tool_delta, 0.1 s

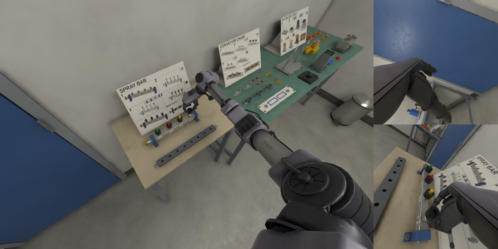R 18 695 571, 0 100 0, -98 0 -20, 14, tips 15 26 124, 22 65 125, 5 45 63, -12 43 56, -28 40 51. L -500 726 -164, -66 72 -18, 66 45 -61, 96, tips 15 12 123, 26 -105 124, 5 -106 125, -16 -106 122, -40 -102 103. Base. Head -53 56. Camera 1655, 0 83 56, 100 0 0

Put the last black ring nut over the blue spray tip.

R500500510500500500486t502513497i499487496m500500500r500500500l500500500 L500500500
